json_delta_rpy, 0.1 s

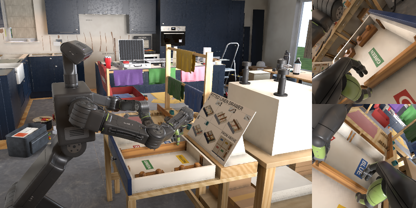R 568 -34 69, 0 -3 -100, 7 100 -3, 41, tips 15 19 124, 24 74 125, 6 74 125, -10 40 66, -21 39 59. L 414 -32 73, 17 -2 -99, 7 100 -1, 36, tips 15 -21 124, 24 -72 125, 7 -72 125, -10 -41 66, -21 -39 60. Base. Camera -84 -1336 717, 36 89 -28, 93 -37 0

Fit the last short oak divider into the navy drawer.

{"right": {"position": {"x": -2.5, "y": 2.3, "z": 12.5}}, "left": {"position": {"x": -1.9, "y": 3.4, "z": 11.6}, "rotation": {"roll": 0.1, "pitch": 1.1, "yaw": 0.1}}}
